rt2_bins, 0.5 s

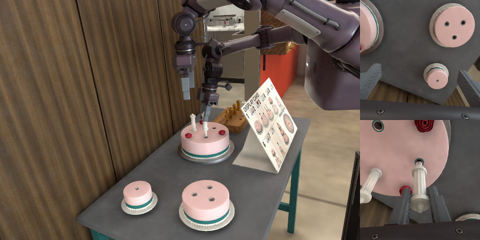R 497 -252 189, 22 13 -97, -50 87 0, 25. L 512 -7 399, 0 0 -100, 0 100 0, 110. Base. Camera 372 892 696, 18 -90 -40, -98 -16 -10

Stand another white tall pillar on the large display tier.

0 128 128 101 128 128 128 228 128 128 128 128 128 128 0 128 128 128
